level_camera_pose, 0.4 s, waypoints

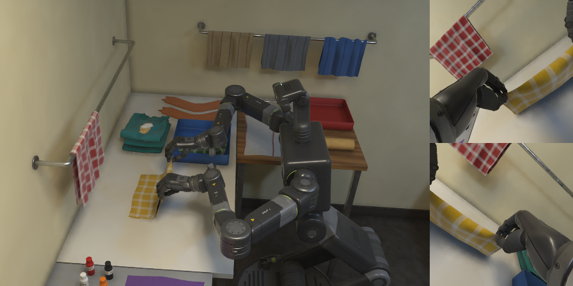R -136 1133 1580, -55 83 -5, -83 -56 -7, 0, tips 16 40 123, 21 54 125, 4 55 125, -13 54 121, -27 53 110. L -147 1132 1360, -55 83 10, 82 56 -15, 0, tips 16 -39 123, 21 -53 125, 4 -52 125, -13 -46 121, -28 -50 110. Base. Camera 1246, 2 55 83, 100 -4 0
R466783645445583495417444493000t500500500i500500500m500500500r500500500l500500500 L463783590445583510582556485000t500500500i500500500m500500500r500500500l500500500 B500500500

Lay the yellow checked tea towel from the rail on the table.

R477794645443582495418443493000t500510497i499493497m500497499 L475794590444582510581557485000t501489496i499506498m500504498
